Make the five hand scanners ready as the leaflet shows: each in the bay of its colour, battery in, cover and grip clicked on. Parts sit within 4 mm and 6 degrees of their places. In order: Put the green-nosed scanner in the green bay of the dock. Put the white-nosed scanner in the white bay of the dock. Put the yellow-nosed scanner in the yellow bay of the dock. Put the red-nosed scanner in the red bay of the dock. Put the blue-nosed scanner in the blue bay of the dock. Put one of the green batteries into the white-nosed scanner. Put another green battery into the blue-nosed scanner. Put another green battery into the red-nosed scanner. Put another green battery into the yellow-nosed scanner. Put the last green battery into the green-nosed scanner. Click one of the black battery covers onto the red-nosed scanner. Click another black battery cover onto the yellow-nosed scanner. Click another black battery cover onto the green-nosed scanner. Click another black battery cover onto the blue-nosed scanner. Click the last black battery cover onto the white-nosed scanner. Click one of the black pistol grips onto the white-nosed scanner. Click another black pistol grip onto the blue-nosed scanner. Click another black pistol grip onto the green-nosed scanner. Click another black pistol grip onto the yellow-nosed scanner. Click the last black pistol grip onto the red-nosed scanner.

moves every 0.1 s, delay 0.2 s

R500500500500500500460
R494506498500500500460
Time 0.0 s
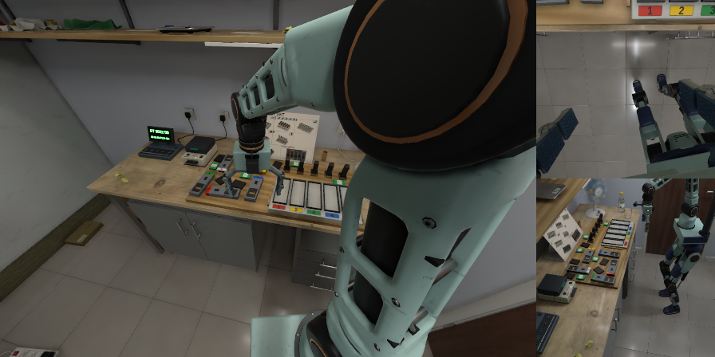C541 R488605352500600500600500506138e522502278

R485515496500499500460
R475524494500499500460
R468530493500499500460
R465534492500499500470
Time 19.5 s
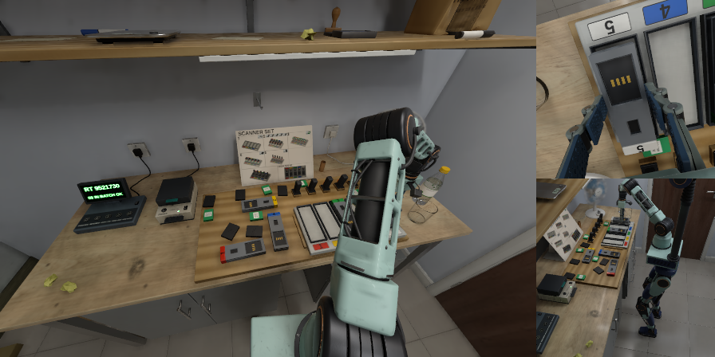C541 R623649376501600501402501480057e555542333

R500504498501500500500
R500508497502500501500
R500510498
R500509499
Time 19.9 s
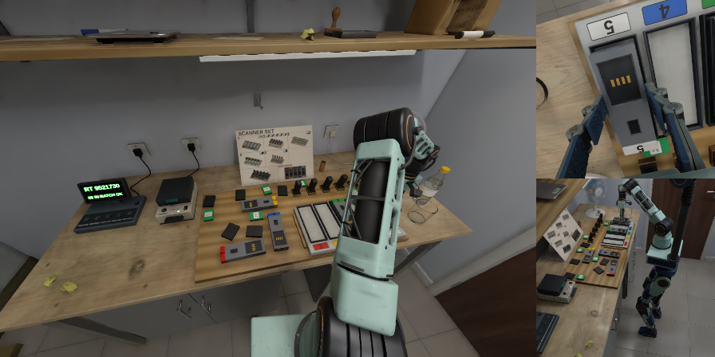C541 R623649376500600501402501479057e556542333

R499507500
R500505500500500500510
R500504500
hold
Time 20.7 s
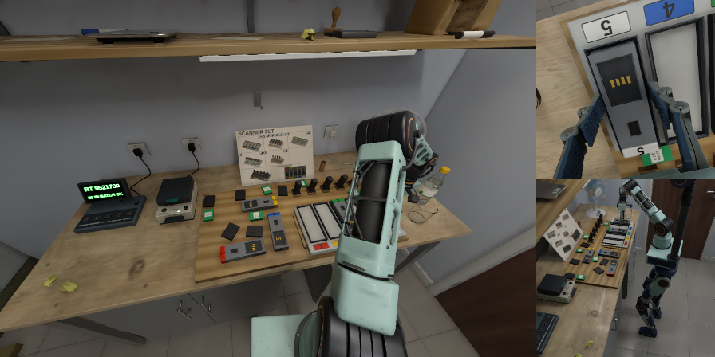C541 R623654376499600502402500479067e557544333

R497481500500499500505
R483480502500494500500
R466487504500489500500
R454493507500485500500
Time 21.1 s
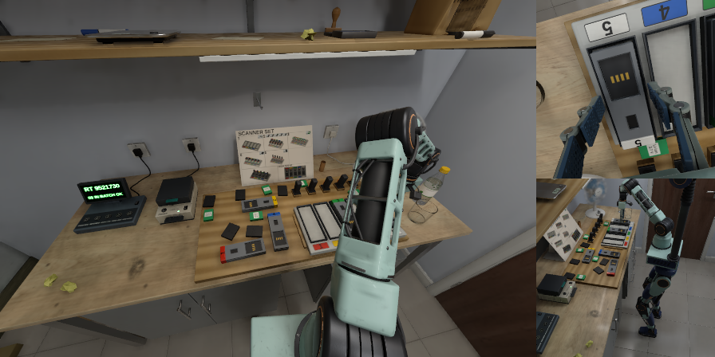C541 R622649376499600502403500478067e556541332

R450496508499482500500
R448497508499481500500
R448497507499482500500
R447497507499482500500
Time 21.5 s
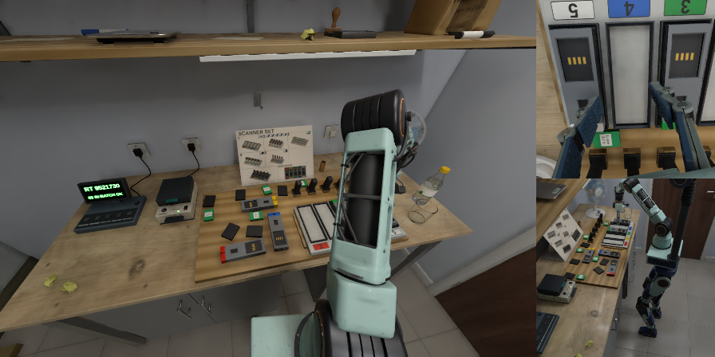C541 R602646379499600502411500455072e545533329

R448497507499482500500
R448498508500482501500
R449498508500482501500
R447497508499481500500
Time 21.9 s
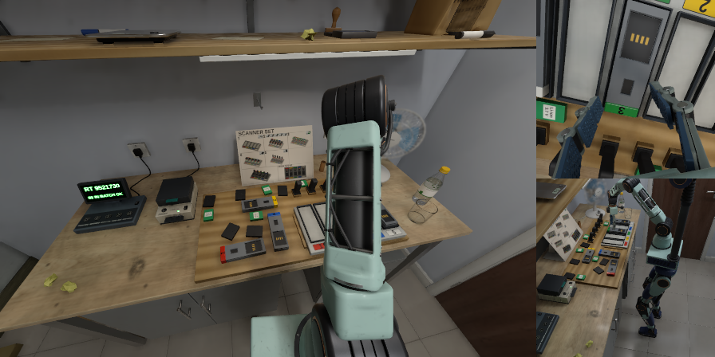C541 R579645382500600501426500432072e534527325

R448497507499482500500
R448497507500482500500
R449497507500482501500
R449498507499482501500
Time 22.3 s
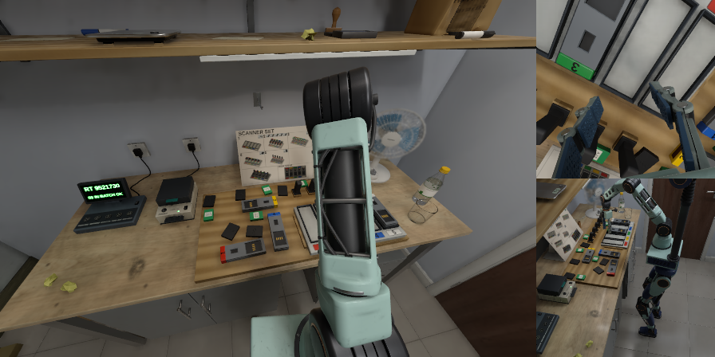C541 R556644385500600500448500414072e524524321

R449499508500482500500
R449501508500482500500
R448503508500482500500
R451510507500483500500
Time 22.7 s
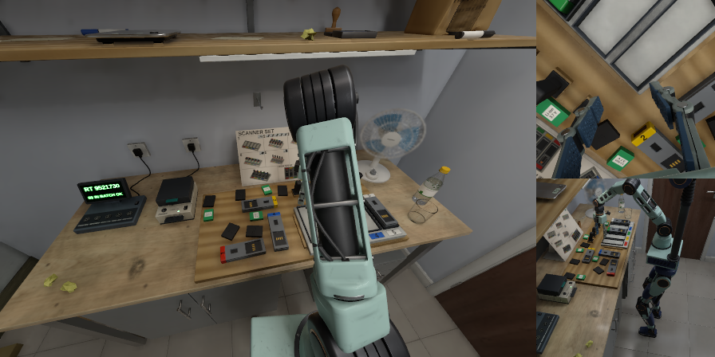C541 R533643388500600500474500403072e516523319

R451516507500483500500
R451518507500482501500
R452518507500483501500
R460515506500486500500
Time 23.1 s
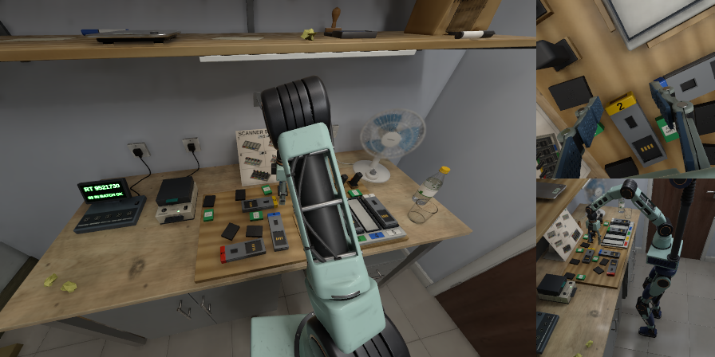C541 R511648391500600499501499400072e508526320

R470512504500490500500
R483507502501494501500
R496502501
hold
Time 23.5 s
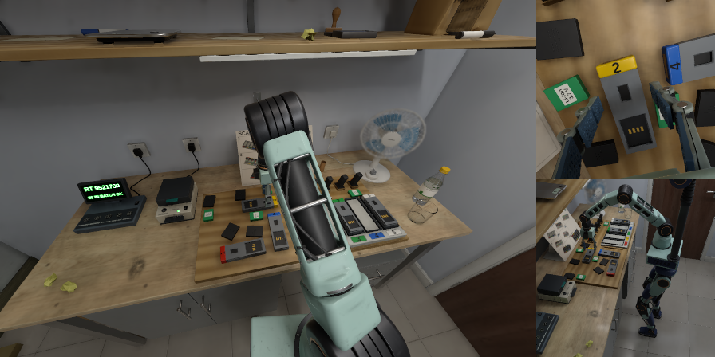C541 R495654393501600499520499402072e501532323

hold
R501509500
R501516500501500499500
R500515500
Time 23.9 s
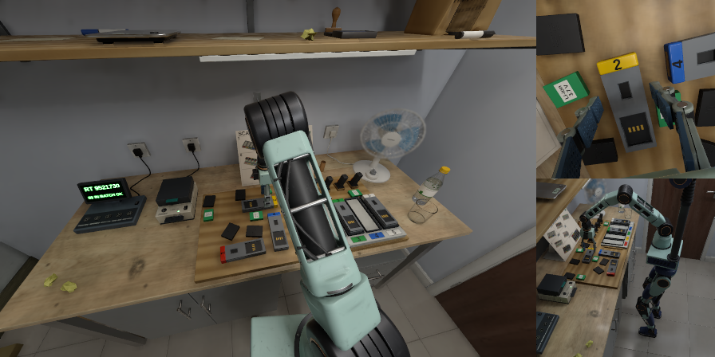C541 R495654394500600500521500402072e501532323

R500508500500500500474
hold
hold
R499500500
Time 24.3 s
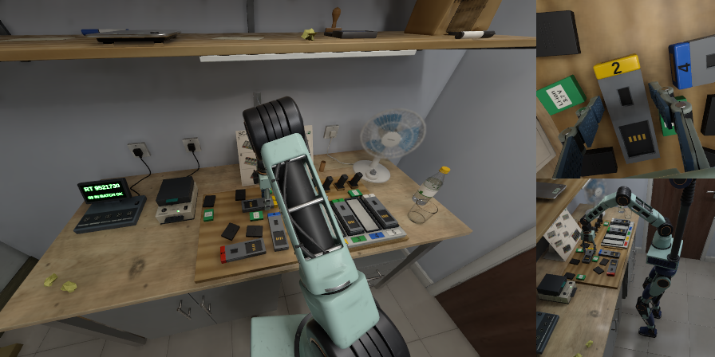C541 R495660394501600500521500402065e500535325

hold
hold
R499498500
R499489500
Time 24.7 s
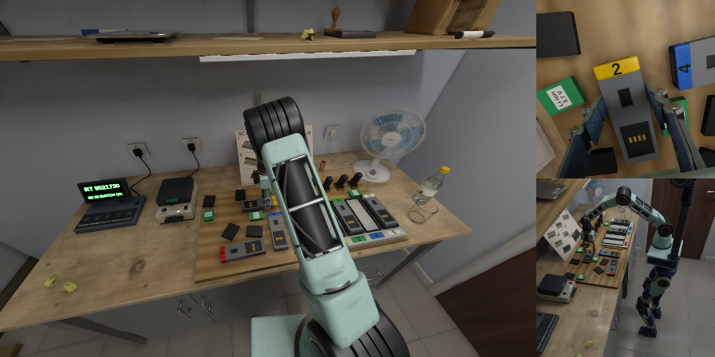C541 R495660394500600500521500402057e500535325

R503480499500498500500
R517477495500489500500
R533479492500479500500
R542483489500473500500
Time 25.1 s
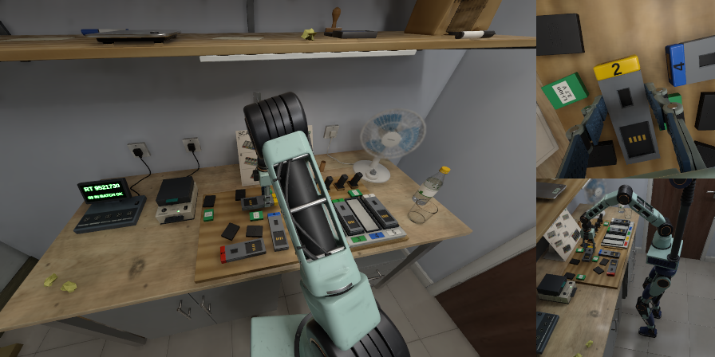C541 R496654393501600500524500403057e501533323

R547488487500469500500
R547493487499468500500
R548497487499468500500
R549499487500468500500
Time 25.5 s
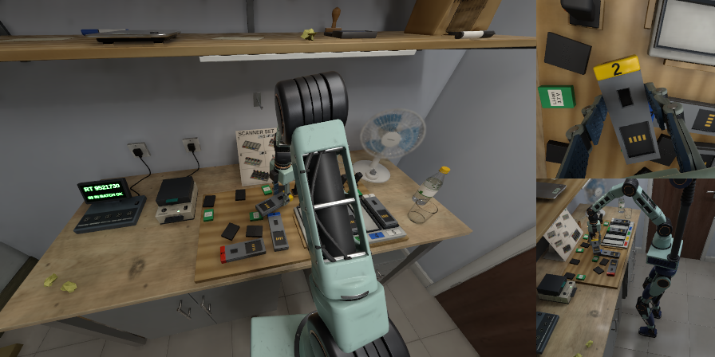C541 R515648388501600501562500421057e513524319

R548499487500468500500
R548499487500467499500
R548500487499467499500
R548500487499468500500
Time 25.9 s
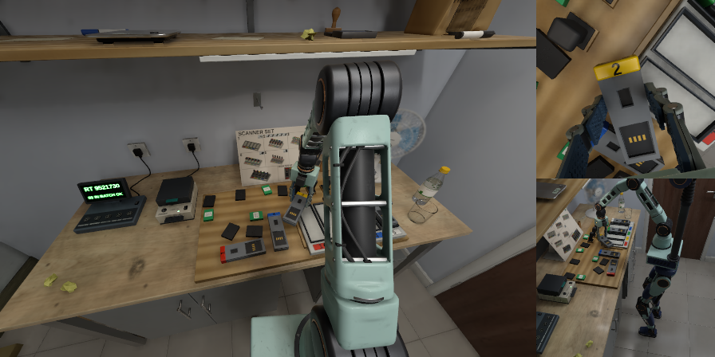C541 R536647383500600501591500460057e527520317

R546499487500469500500
R540501489500473500500
R530503491499479500500
R516502496499489499500
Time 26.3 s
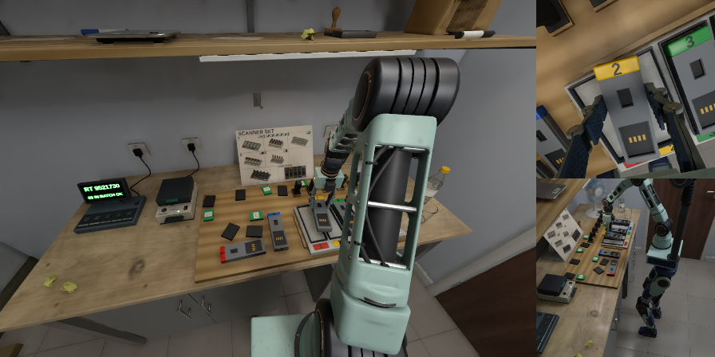C541 R556647377500600501600500506057e540518314

hold
hold
R499500500500500500500
hold
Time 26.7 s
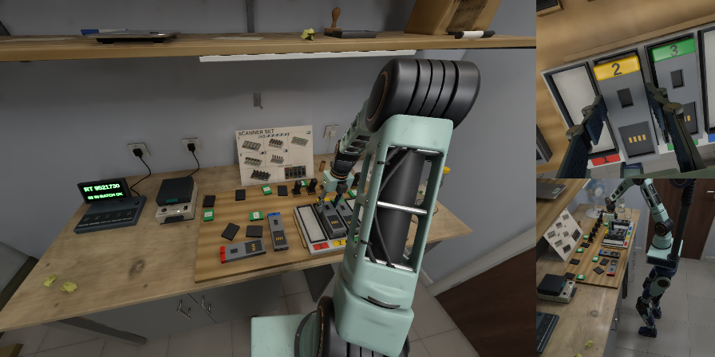C541 R562648376501600500598499520057e545519313

hold
R500505500
R500510500
R500511500
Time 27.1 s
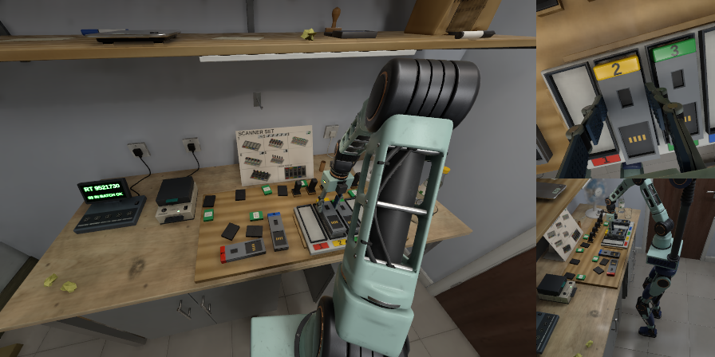C541 R562649376501600500598499521057e545519313

R500509500500499501500
R500507500
R501505500500500500510
R500502500
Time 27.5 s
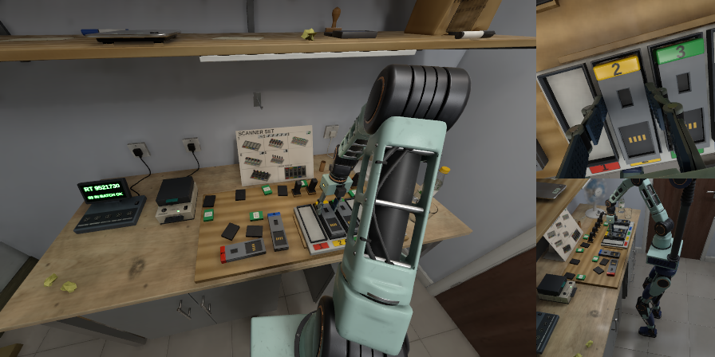C541 R562653376500600500598500521057e546521316

R500502500
hold
hold
hold
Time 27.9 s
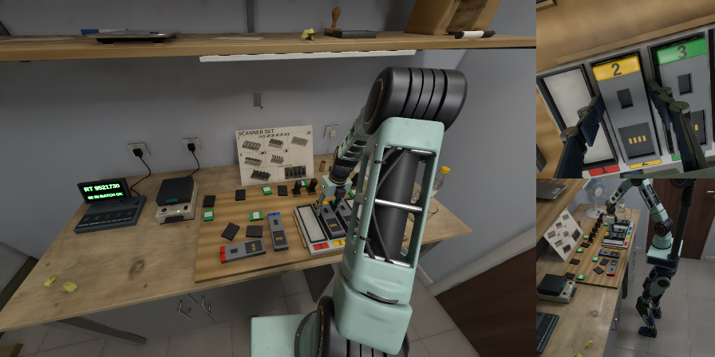C541 R562654376500600500598500521067e546521317

R500490500
R497481499500499500505
R484481493500492500500
R469488485500483500500
R459494480500478500500
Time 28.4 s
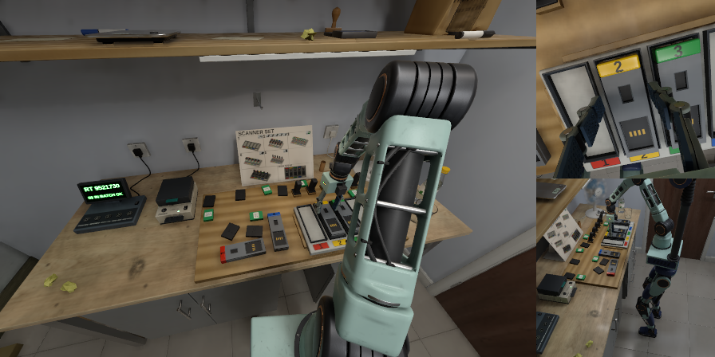C541 R561649375500600500597500523071e546519314

R453498478500476500500
R452502478499475500500
R451504478499475500500
R453504478500476500500
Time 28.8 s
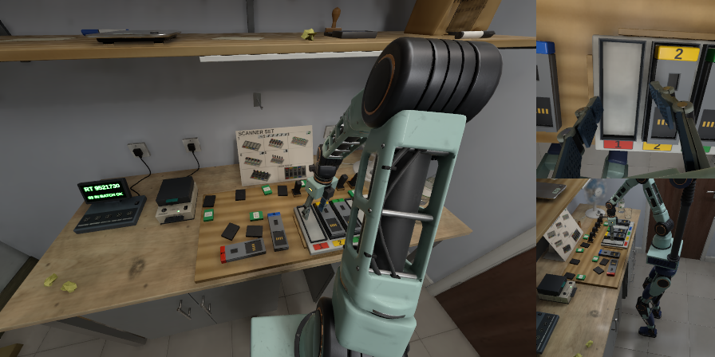C541 R543647367500600501584499554072e540513307

R452504477500475500500
R451504478500474501500
R452505478499475501500
R452505478499475500500
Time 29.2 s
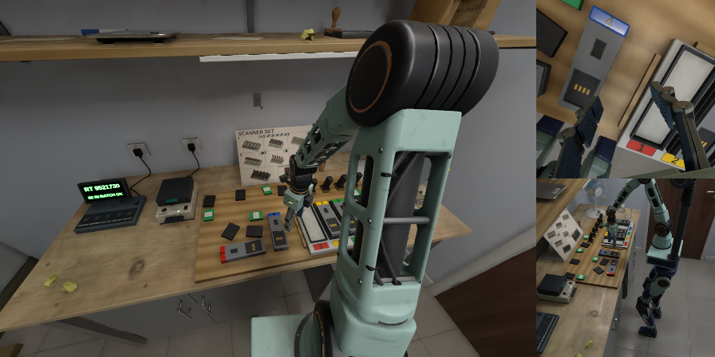C541 R522649357501600501558499582072e533511303

R452504477499475500500
R453504477500475501500
R454504478500476501500
R452504478500475501500
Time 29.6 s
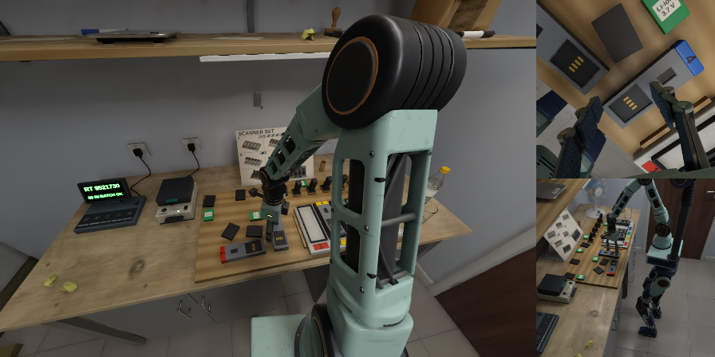C541 R501651347501600500523500597072e527510301

R453505478499475500500
R461506482499480500500
R471505487500485501500
R484503493500492501500
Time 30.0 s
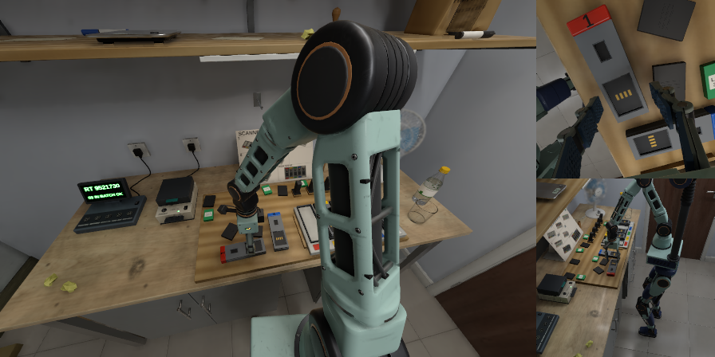C541 R480653337501600500486500599072e519511302

hold
hold
hold
R500509500500500501500
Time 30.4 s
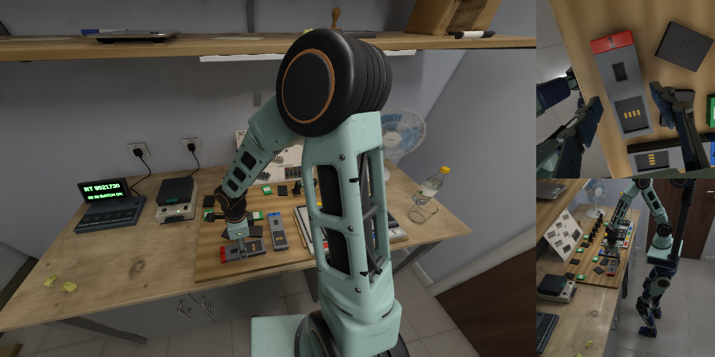C541 R474654335501600500475500597072e515513304

R500516501
R500514501
R500508500500500500474
hold
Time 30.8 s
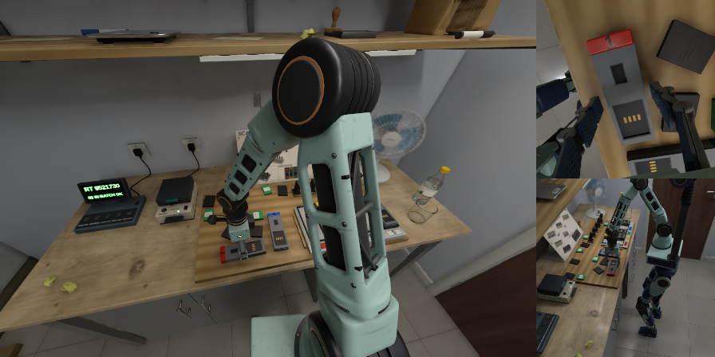C541 R474658335500600500475500597072e514514306

hold
hold
hold
hold
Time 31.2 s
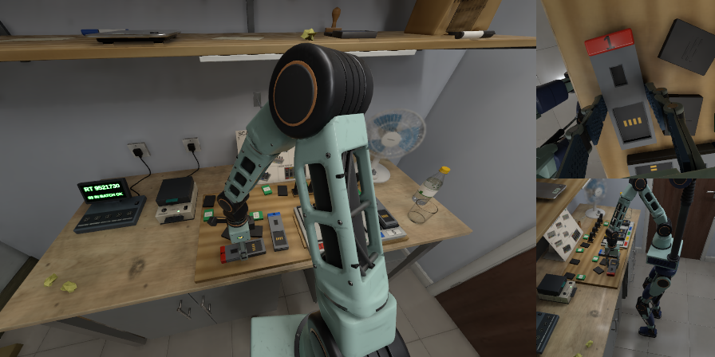C541 R474660335500600500475500597057e513515308

R500498501
R500489501
R502479501500502500500
R516476506499510501500
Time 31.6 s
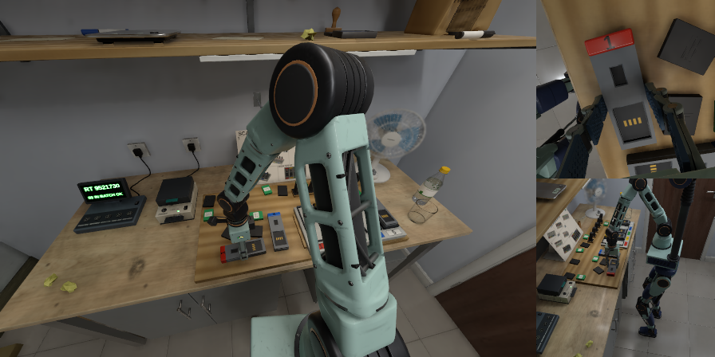C541 R474659335500600500475500597057e513515307

R531478513499520501500
R542485518499528500500
R548492520500532499500
R550496521500533499500
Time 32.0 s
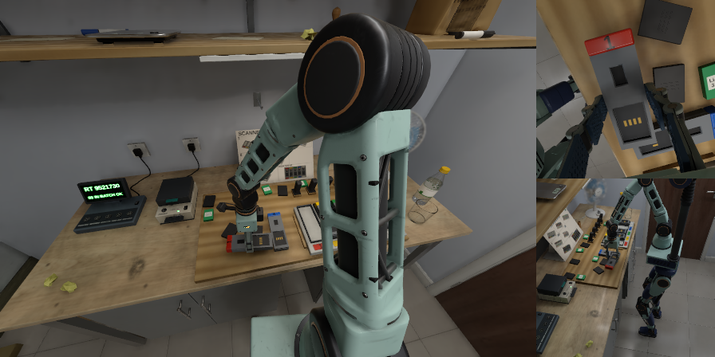C541 R483649339498600500496500600057e520510301

R551497522500533499500
R550497522500533499500
R551497522500533499500
R550498521500533499500
